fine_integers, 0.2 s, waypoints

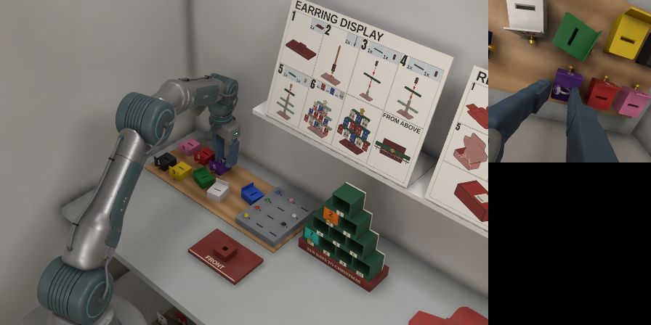R 682 209 41, 2 5 -100, 1 100 5, 32. Base. Camera -416 -935 1277, 57 54 -62, 69 -72 0
68173,20923,4112,114,31242,789,3215,0,0,0

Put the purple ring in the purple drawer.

68173,21195,4720,-16,31281,743,3215,-10,53,-1
